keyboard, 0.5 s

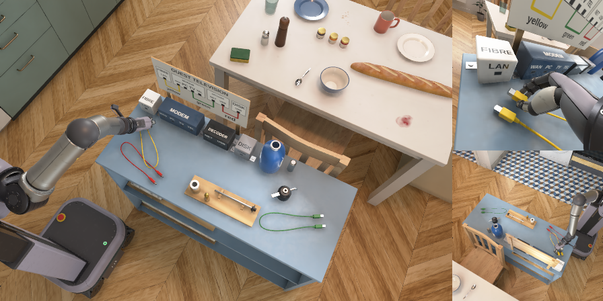R -329 1322 744, -9 92 38, 97 0 24, 12, tips 12 27 104, 20 51 105, 5 52 105, -8 36 47. Base. Camera 1352, 1 91 42, 100 -1 0

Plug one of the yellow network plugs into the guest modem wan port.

> d16 r14 s20 i7 e17 x12
